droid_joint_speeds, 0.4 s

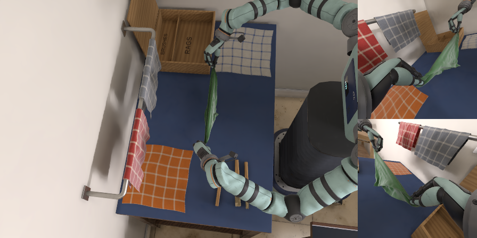R joints 51 58 -39 90 107 -53 17, 577 -180 155, -7 45 -89, 86 48 18, 0, tips 14 35 105, 19 43 106, 3 38 105. L joints 42 34 -6 88 96 -86 18, 581 179 157, -5 -43 -90, -82 53 -21, 0, tips 12 -37 105, 18 -44 106, 2 -39 106. Torso joints 236. Base. Camera 519 560 1364, 13 -37 -92, -99 -12 -9

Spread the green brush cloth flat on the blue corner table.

[0.17, 0.03, -0.04, 0.09, -0.13, -0.02, 0.32, 1.00, 0.000, 0.000, 0.000, 0.000, 0.000, 0.000, 0.000, 0.000, 0.000, 0.12, 0.05, -0.04, 0.09, -0.06, 0.00, 0.33, 1.00, 0.000, 0.000, 0.000, 0.000, 0.000, 0.000, 0.000, 0.000, 0.000, 0.000, 0.000, 0.000, 0.000]
